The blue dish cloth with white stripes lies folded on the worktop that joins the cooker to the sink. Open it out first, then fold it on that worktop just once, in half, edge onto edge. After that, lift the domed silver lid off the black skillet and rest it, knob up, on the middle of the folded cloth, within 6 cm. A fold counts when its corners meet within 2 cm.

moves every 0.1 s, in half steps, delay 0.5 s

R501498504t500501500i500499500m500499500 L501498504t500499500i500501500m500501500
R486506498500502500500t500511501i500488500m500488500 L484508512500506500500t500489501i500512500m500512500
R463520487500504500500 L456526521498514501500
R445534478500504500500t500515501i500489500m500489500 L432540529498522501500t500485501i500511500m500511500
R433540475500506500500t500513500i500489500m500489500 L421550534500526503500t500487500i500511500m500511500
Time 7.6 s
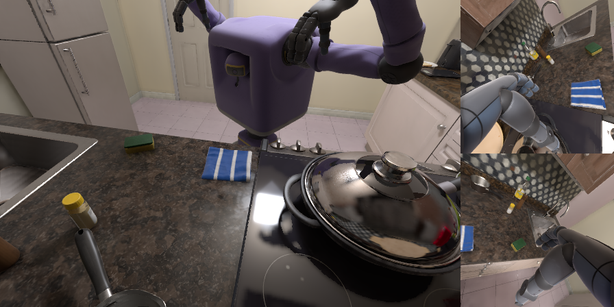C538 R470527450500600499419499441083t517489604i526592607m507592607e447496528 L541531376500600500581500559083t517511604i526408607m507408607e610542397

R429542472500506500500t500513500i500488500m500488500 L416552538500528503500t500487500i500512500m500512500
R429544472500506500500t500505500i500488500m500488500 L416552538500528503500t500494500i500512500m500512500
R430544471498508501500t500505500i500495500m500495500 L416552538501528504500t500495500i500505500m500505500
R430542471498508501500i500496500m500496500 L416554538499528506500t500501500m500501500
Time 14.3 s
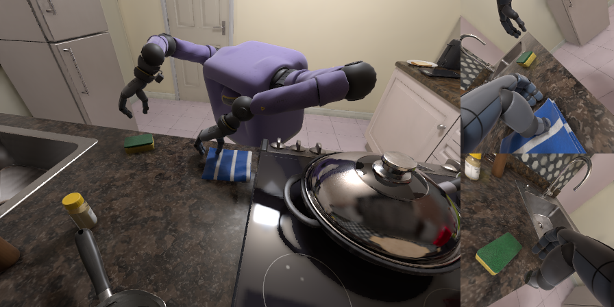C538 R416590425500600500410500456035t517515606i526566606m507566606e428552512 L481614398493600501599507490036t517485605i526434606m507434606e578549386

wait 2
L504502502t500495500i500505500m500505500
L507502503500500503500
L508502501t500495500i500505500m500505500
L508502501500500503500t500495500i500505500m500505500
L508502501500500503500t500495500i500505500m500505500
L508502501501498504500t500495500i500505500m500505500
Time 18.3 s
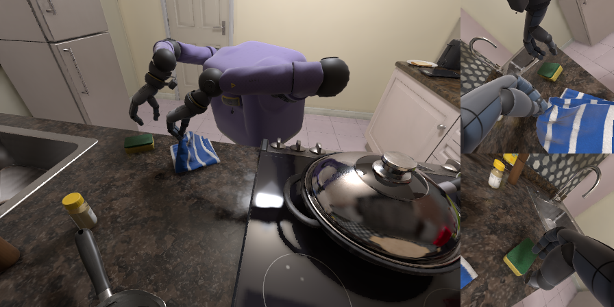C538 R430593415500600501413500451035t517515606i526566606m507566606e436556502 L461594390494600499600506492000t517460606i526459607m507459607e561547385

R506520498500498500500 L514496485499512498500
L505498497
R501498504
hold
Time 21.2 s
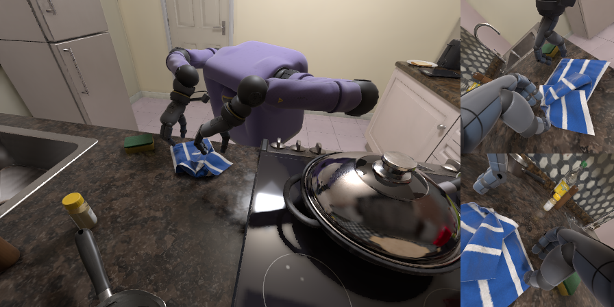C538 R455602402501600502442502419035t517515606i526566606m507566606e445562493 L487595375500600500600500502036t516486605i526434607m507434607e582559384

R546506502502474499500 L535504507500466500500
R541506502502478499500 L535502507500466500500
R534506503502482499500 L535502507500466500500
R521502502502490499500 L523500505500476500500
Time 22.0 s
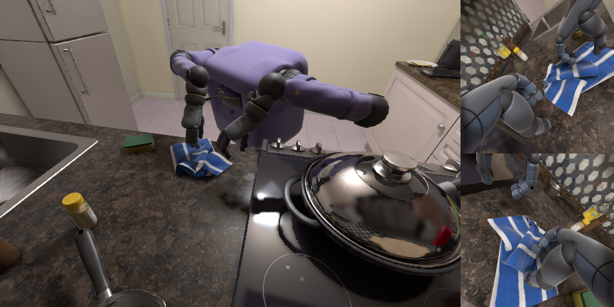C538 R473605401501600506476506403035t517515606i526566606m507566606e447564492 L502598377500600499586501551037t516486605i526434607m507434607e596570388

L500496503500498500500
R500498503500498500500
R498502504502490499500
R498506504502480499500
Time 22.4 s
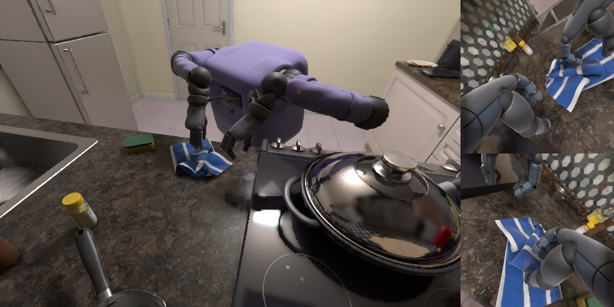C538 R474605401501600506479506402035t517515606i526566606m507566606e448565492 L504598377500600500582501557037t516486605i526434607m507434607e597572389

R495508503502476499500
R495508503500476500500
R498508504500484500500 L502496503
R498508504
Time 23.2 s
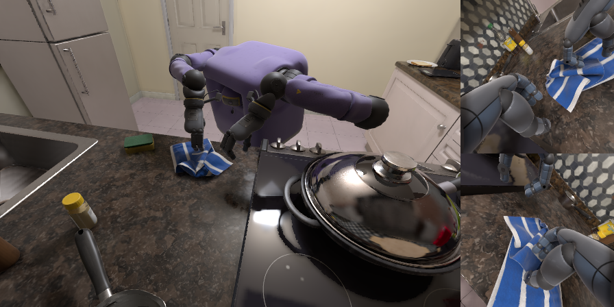C538 R473608401500600508497508400035t517515606i526566606m507566606e446568492 L504598377500600500581500558037t516486605i526434607m507434607e597571388

R501508504
R502508503
R501506504
R501504504
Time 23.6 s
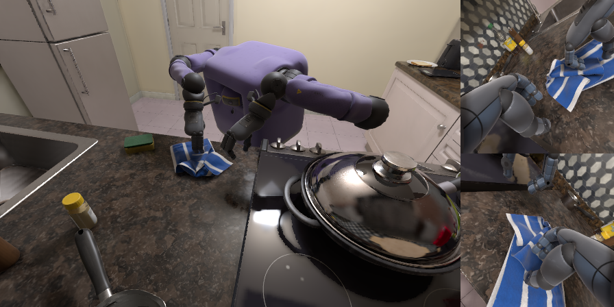C538 R473610401500600508498508400035t517515606i526566606m507566606e446569492 L504598377500600500581500558037t516486605i526434607m507434607e597572389

R500504503
R501506502
R501496504
Ri500501501
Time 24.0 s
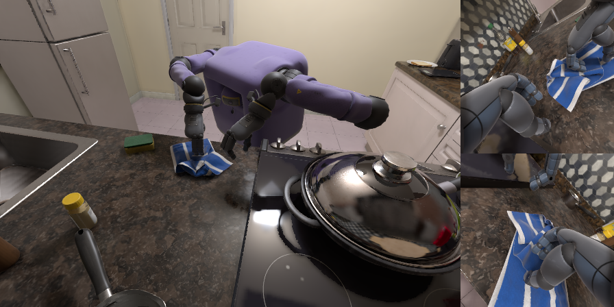C538 R473612401500600508498508400035t517515606i526566606m507566606e446571492 L504598377500600500581500558037t516486605i526434607m507434607e597572388

hold
hold
hold
hold
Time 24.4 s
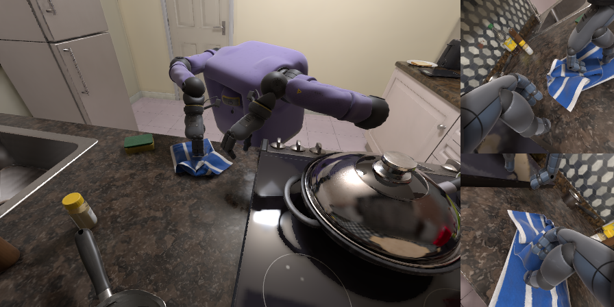C538 R473613401501600507498507400035t517515606i526565606m507565606e445571492 L504598377500600500581500558037t516486605i526434607m507434607e597572389

R500500503494500502500
R501502504488500501500
R501502504
R501500504497500500500
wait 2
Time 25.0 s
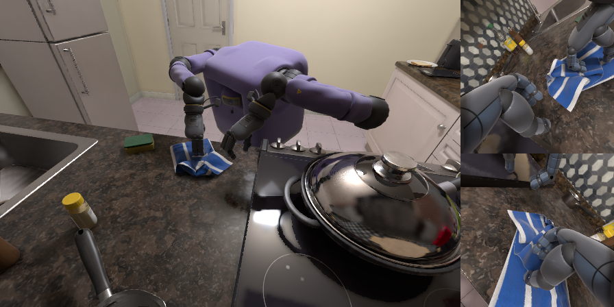C538 R473613402500600508498508400036t517515606i526566606m507566606e445571492 L504598377500600500581500558037t516486605i526434607m507434607e597572389

R502500499t500505500i500495500m500495500
R501500494
R501500494t500505500i500495500m500495500
R501500494t500504500i500495500m500495500
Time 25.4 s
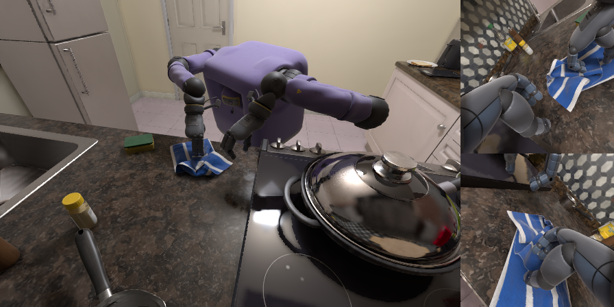C538 R473613402500600502498502400035t517515606i526566606m507566606e443571493 L504598377500600500581500558037t516486605i526434607m507434607e597572388

R501500494t500504500i500496500m500496500
R501500494t500504500i500496500m500496500
R501498494t500504500i500496501m500496501
R501498494t500504500i500497501m500497501
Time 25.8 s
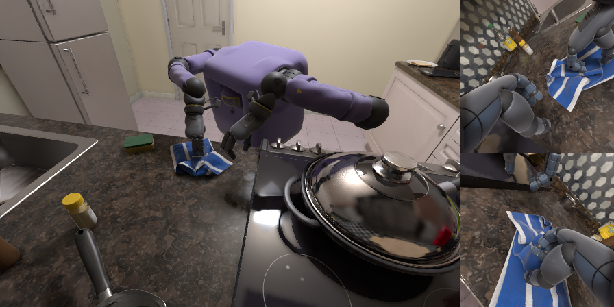C538 R473613401500600502498502400029t517518606i526562606m507562606e444572493 L504598377500600500581500558037t516486605i526434607m507434607e597572388

R501498494498500501500t500505500i500496501m500496501
R501500494t500505500i500496500m500496500
R500500493t500505500i500495500m500495500
R501500494t500505500i500496500m500496500
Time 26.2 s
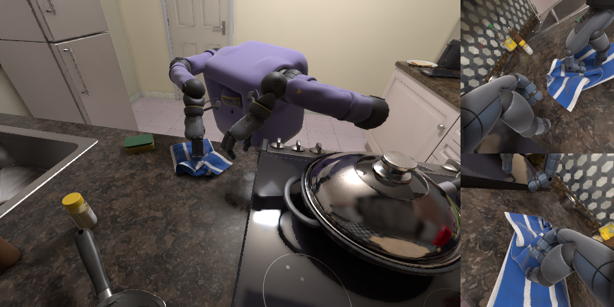C538 R473613399500600502498502400018t517522606i526556606m507556606e446572492 L504598377500600500581500558037t516486605i526434607m507434607e597572388

R500498497t500505500i500496501m500496501
Rt500506500i500496501m500496501
Rt500506500i500496501m500496501
R501496504t500507499i500496500m500496500
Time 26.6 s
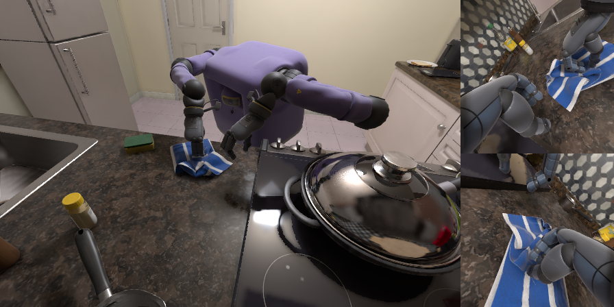C538 R473613397500600501498501400007t517527606i526550606m507550606e447572491 L504598377500600500581500558037t516486605i526434607m507434607e597572388

R499480508496500501500t500506499i500498499m500498499
R493462515490498500500t501517494i500490495m500493497
R475452520484490499500t503529487i500482489m500489494
R462458522483484500500t505536480i500477484m500486492
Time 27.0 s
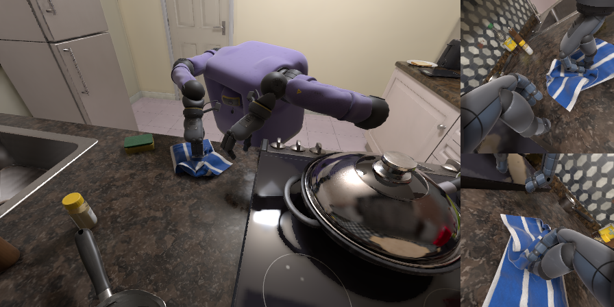C538 R473613395500600501498501400000t517531606i526544607m507544607e449572490 L504598377500600500581500558037t516486605i526434607m507434607e597572389

R472474515488488501500e467494523
Re491494509
hold
hold
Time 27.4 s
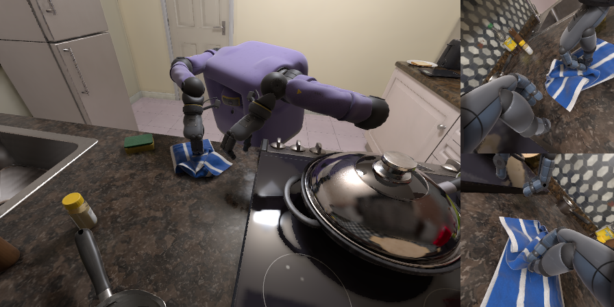C538 R472609396500600498499498400000t517533607i526543607m507543607e446570492 L504598377500600500581500558037t516486605i526434607m507434607e597572388

hold
hold
L488506514500486500500
L476518525500474500500
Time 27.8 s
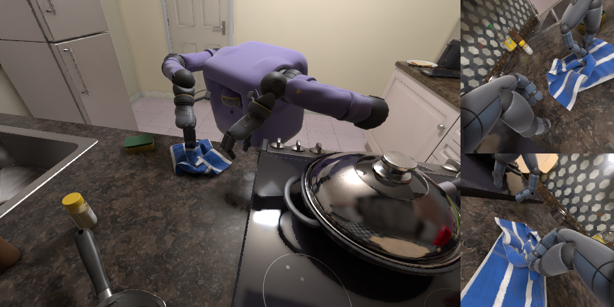C538 R467604399500599490507490401000t517534606i526543607m507543607e438569497 L504598377500600500581500558037t516486605i526434607m507434607e597572389

R501496504499500498500 L469522529500468500500
L469520529498468501500
L469520529498468501500
L471522528500468500500
L476526522500474500500
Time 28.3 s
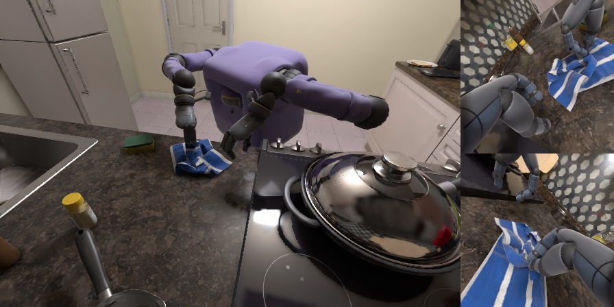C538 R467604399500599490507490401000t517535606i526543607m507543607e439569497 L503599378500600500579500561037t516486605i526434607m507434607e596570388

L483532517500482500500
L493534510
L498530504500496500500
L500520503
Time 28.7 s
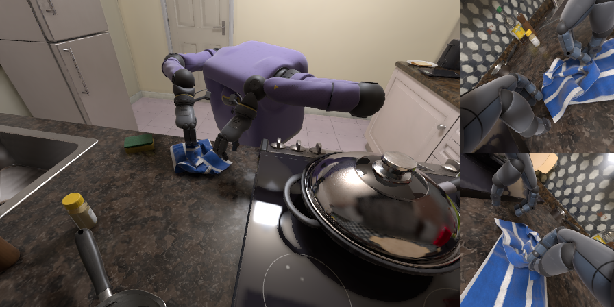C538 R467604399501599490507489401000t517535606i526543607m507543607e438569497 L496604384500600500563501578037t516486605i526434607m507434607e587559386

L500508503
L501502502
hold
hold
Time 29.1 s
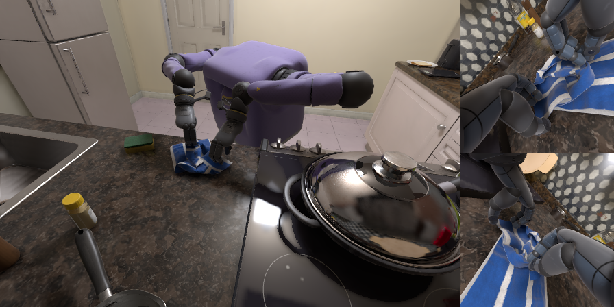C538 R467604399501599490507490401000t517535606i526543607m507543607e438569497 L492612387500600500551500586037t516486605i526434607m507434607e577554384

hold
L501498504
L501500504498500501500
hold
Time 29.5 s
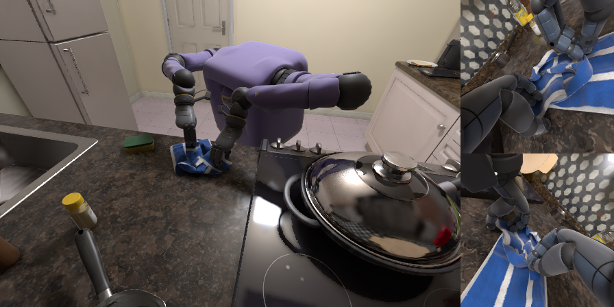C538 R467604399501599490507490401000t517535606i526543607m507543607e438569497 L492615387500600500551500586037t516486605i526434607m507434607e576554384

Li500501500
Lm500501500
Lt501499500
L501500502t501495500i500505500m500505500
L499500498
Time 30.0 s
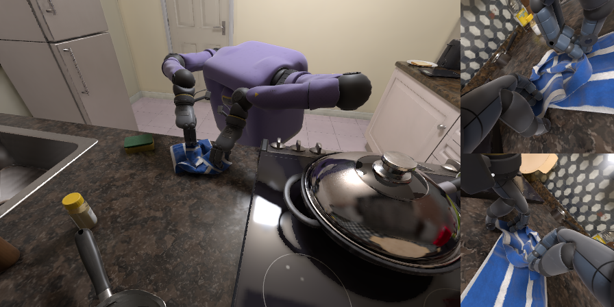C538 R467604399501599490507490401000t517535606i526543607m507543607e438569497 L492615387500600499551501586037t516486605i526434607m507434607e576554384

L497500495t500495500i500505500m500505500
L497500495t500496500i500505500m500505500
L497500495t500496500i500505500m500505500
L495500493t500495500i500505500m500505500
L495500493t500495500i500505500m500505500
L495500493t500494500i500504500m500504500
L495500493502500499500t500494499i500504500m500504500
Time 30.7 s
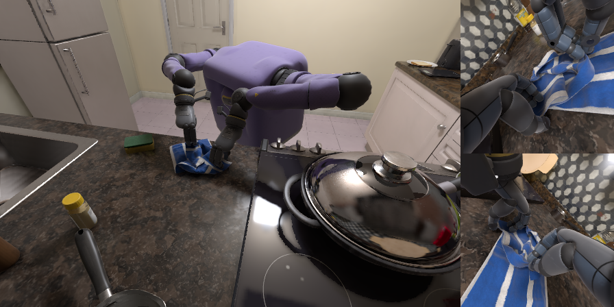C538 R467604399501599490507490401000t517535606i526543607m507543607e438569497 L492615386500600499551501586029t517483606i526439606m507439606e575554384

L497502495t500494499i500504500m500504500
L497500495t500494499i500504500m500504500
L497500495t500496500i500504500m500504500e495508496
L497500495t500496501i500504501m500504501
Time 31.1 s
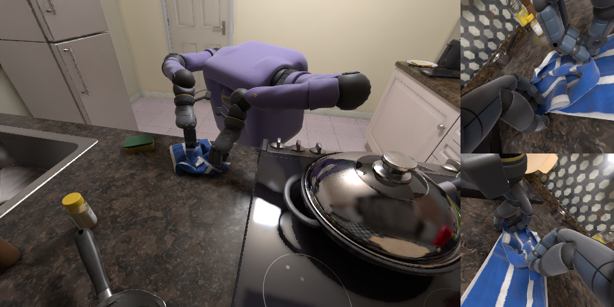C538 R467604399501599490507490401000t517535606i526543607m507543607e438569497 L491615384500600500551500586019t517480606i526446606m507446606e575554384

L498500497i500503501m500503501
Lt500494500i500504501m500504501
Lt500492499i500505500m500505500
L501498502498502501500t500491499i500505500m500505500
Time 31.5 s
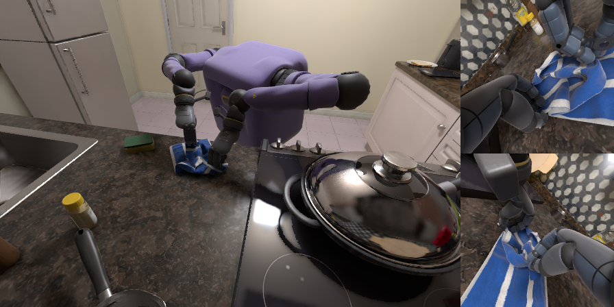C538 R467604399501599490507490401000t517535606i526543607m507543607e438569497 L490615383500600500551500586008t517475605i526451606m507451606e574554384

L504482502498510501500
L507462500497518502500t502484495i500509495m500505497
L513444493493526505500t503473488i500517489m500511494
L517440490492530506500t505464481i500523484m500514492
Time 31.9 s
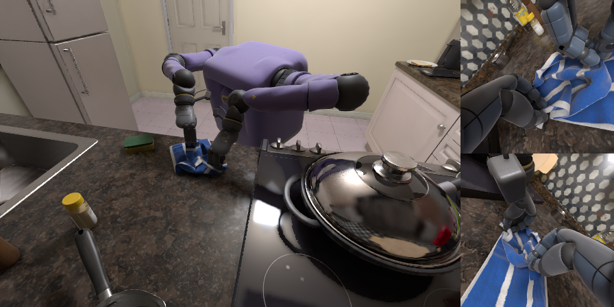C538 R467604399501599490507489401000t517535606i526543607m507543607e438569497 L489615382500600500551500586002t517473607i526455607m507455607e574555383

L514460492495520503500
L506484501
Lt505469482
hold
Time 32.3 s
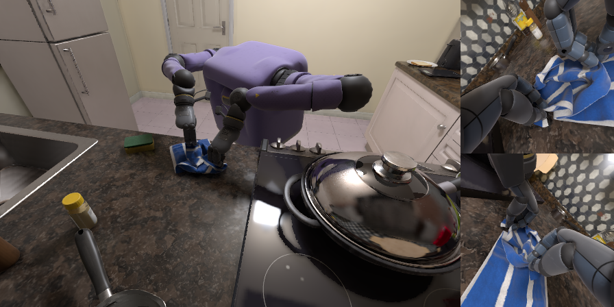C538 R467604399501599490507490401000t517535606i526543607m507543607e438569497 L490612381499600499557501582000t516469607i526458607m507458607e578556384

hold
hold
hold
hold
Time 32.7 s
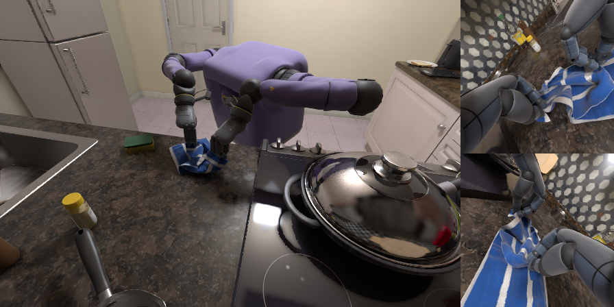C538 R467604399501599490507490401000t517535606i526543607m507543607e438569497 L492604379496600496568506574000t516464605i526460606m507460606e585559385

hold
hold
hold
hold
